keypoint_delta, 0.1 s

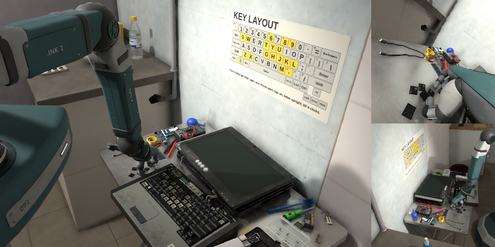R -138 698 849, -9 99 7, 49 -1 87, 15, tips 17 26 107, 17 68 108, 7 43 74. Base. Camera 695, 0 51 86, 100 0 0

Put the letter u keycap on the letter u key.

R500503500502500503498500496t499500500i500500500m500500500 B500500500
